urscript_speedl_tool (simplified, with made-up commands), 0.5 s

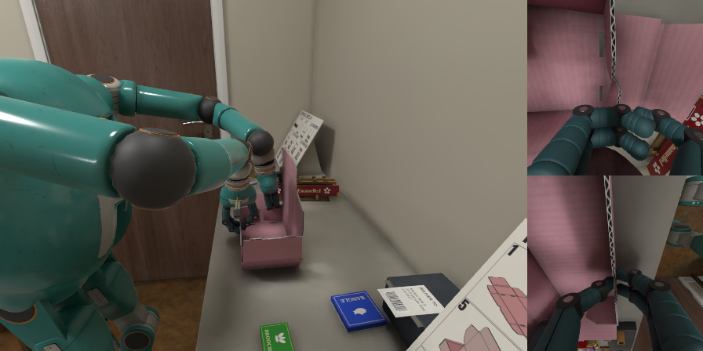R -71 377 658, -2 95 30, -99 1 -10, 0, tips 0 -7 144, 12 7 146, -12 7 145. L 23 389 769, 15 97 19, -12 -18 98, 0, tips 0 31 129, 12 22 94, -12 21 93. Base. Camera 425, -1 33 94, 100 2 0

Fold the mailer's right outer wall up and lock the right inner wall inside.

right: speedl(in_tool([-0.003, -0.002, -0.001, 0.00, 0.00, 0.00]), a=5)
right: rq_move(255)
right: set_thumb([0.000, 0.000, 0.000])
right: set_index([0.000, 0.000, 0.000])
right: set_middle([0.000, 0.000, 0.000])
left: speedl(in_tool([0.051, 0.000, 0.000, 0.00, 0.20, 0.04]), a=5)
left: rq_move(255)
left: set_thumb([0.000, 0.000, 0.000])
left: set_index([0.000, 0.000, 0.000])
left: set_middle([0.000, 0.000, 0.000])
set_base([0.000, 0.000, 0.000])
